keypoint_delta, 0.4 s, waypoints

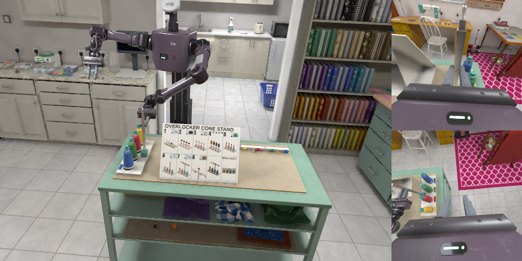R -602 535 1671, -5 82 -58, -100 -1 7, 30. L -280 771 1531, -7 34 -94, -100 0 7, 13. Base. Camera 1808, 2 46 89, 100 -4 0

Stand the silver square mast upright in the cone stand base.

R500500500 L499504501512500499486500501 B500500500
